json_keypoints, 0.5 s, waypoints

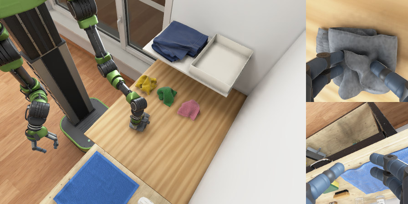R 376 -362 231, 41 -11 -91, 33 94 4, 37, tips 0 -27 146, 12 27 146, -12 27 146. L 567 119 40, -9 30 -95, 27 -91 -31, 38, tips 0 28 145, 12 -27 146, -12 -27 146. Base. Camera 953 -297 1241, -30 43 -85, 77 64 5
{"right": {"points": [327.2, -349.5, 340.0, 366.2, -389.2, 229.9, 385.4, -335.4, 232.1], "thumb": [0.0, -27.5, 145.6], "index": [11.5, 26.7, 146.2], "middle": [-11.5, 26.7, 146.3]}, "left": {"points": [577.1, 83.5, 154.4, 574.4, 92.6, 31.3, 558.7, 145.8, 49.3], "thumb": [0.0, 28.2, 145.1], "index": [11.5, -27.1, 146.5], "middle": [-11.5, -27.4, 146.5]}, "base": [0.0, 0.0, 0.000]}

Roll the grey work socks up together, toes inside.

{"right": {"points": [327.2, -349.2, 340.0, 366.3, -389.1, 230.0, 385.4, -335.3, 232.1], "thumb": [0.0, -27.7, 145.5], "index": [11.5, 26.9, 146.1], "middle": [-11.5, 26.6, 146.2]}, "left": {"points": [577.5, 82.1, 147.5, 574.2, 93.9, 24.7, 558.8, 145.9, 43.5], "thumb": [0.0, 26.0, 145.5], "index": [11.5, -24.5, 146.5], "middle": [-11.5, -24.8, 146.5]}, "base": [-0.1, 0.2, 0.000]}
